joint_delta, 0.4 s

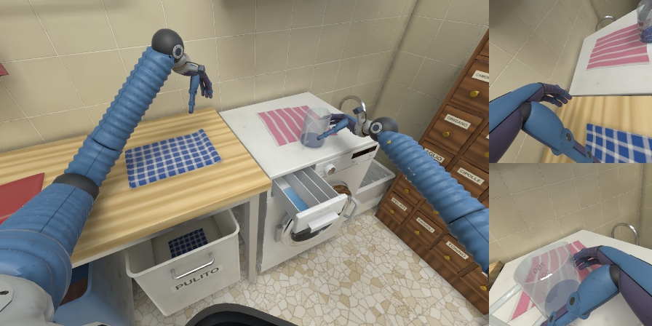R joints 58 24 -51 73 -103 37 -135, 942 4 75, -1 87 -50, 100 2 0, 116, tips 15 -27 139, 23 111 142, 5 111 143, -11 112 138. L joints 47 45 -16 103 46 -96 21, 765 452 206, 0 0 -100, -100 0 0, 116, tips 15 27 139, 23 -111 142, 6 -111 142, -11 -111 137. Torso joints 374. Camera 91 32 579, 71 26 -66, 34 -94 -1

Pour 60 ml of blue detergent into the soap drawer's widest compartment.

R501488492496483492515500t500500500i500500500m500500500r500500500
